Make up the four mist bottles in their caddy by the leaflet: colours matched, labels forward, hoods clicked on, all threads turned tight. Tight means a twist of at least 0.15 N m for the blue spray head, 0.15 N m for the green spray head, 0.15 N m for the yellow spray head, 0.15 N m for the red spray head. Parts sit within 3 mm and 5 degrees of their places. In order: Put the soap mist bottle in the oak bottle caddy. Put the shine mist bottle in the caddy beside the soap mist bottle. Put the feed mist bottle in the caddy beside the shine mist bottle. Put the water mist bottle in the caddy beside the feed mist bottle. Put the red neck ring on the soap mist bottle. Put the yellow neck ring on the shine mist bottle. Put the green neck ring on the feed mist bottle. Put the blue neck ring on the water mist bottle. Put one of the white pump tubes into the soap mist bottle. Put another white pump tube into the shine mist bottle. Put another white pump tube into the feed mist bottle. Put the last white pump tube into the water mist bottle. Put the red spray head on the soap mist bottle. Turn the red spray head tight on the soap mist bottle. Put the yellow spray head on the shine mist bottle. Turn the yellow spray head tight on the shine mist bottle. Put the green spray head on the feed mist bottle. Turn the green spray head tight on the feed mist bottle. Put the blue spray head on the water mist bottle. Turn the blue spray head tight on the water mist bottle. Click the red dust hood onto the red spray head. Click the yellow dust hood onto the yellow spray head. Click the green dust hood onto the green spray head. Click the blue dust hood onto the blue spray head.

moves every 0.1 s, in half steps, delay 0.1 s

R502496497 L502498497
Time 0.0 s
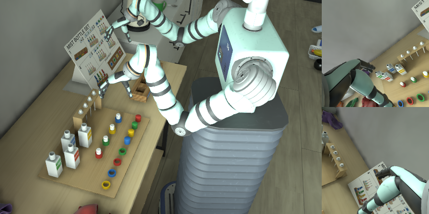C541 R467700590500600500400500497081t513490603i518589604m503590605e540704614 L475694486500600500600500503080t513510603i518411604m503411605e537710471

R502502497e505486529 L502504497e492506481
R501518498e512466573 L501518498e485518461
R501534498e514454592 L501532498e489534479
R503538500e511448587 L501538498e497544510
R503532500e507444572 L503534500e500544533
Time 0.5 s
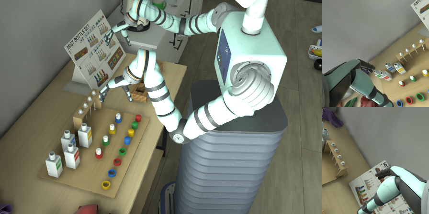C541 R467707590501600501400501497081t513490603i518589604m503590605e543695631 L475701486500600500600500503080t513510603i518411604m503411605e535717467

R503518500e505436555 L503518500e501530531
R504500498e506440535
Re503462515
hold
hold
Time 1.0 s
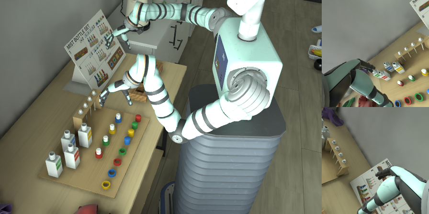C541 R467709590500600500400500497081t513490603i518589604m503590605e544683640 L475704487500600500600500503080t513510603i518411604m503411605e536720471

L502498497
B500502500
B502509500
R502496497 B505521500
B508533500
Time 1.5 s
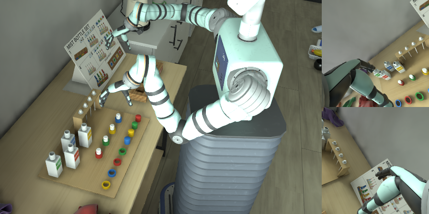C541 R467710588500600499400500497081t513490603i518589604m503590605e543683635 L475703484500600499600500503080t513510603i518411604m503411605e535720467

B511543500
B513551499
B514557499
B514560500
B514560500
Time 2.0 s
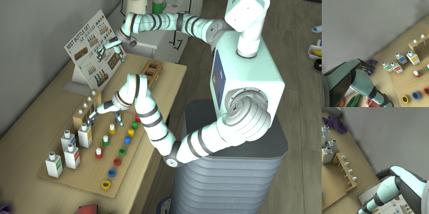C541 R460709557500600500400500497081t513490603i518589604m503590605e537683606 L468704453500600500600500503080t513510603i518411604m503411605e529720438

B514558499
B513553499
B511545500
B508535500
B506524500
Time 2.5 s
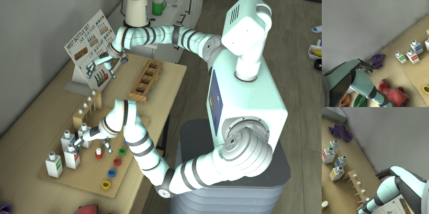C541 R454709529501600500400501497081t513490603i518589604m503590605e532683580 L462704425500600500600500503080t513510603i518411604m503411605e523720412

B503512500
hold
hold
hold
hold
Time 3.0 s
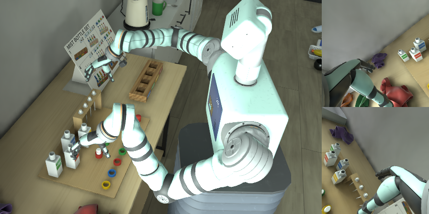C541 R454710529500600499400500497081t513490603i518589604m503590605e531683577 L462703425500600500600500503080t513510603i518411604m503411605e522720409

hold
hold
hold
hold
hold
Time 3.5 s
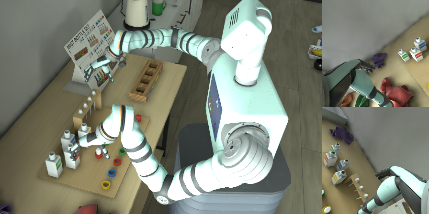C541 R454709527500600500400500497081t513490603i518589604m503590605e531683577 L462704424500600500600500503080t513510603i518411604m503411605e522720408

hold
hold
Ri501500500
Ri502500500m501500500
Rm502500500
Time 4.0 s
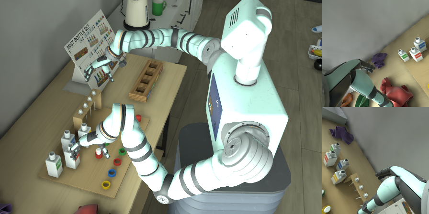C541 R454709528500600500400500497081t513490603i519589604m504590605e531683577 L462704424500600500600500503080t513510603i518411604m503411605e522720408

hold
hold
hold
hold
Rt500501500i500497501m500499500 L502498481
Rt500506501i500491501m500493500 L504498462e504504501
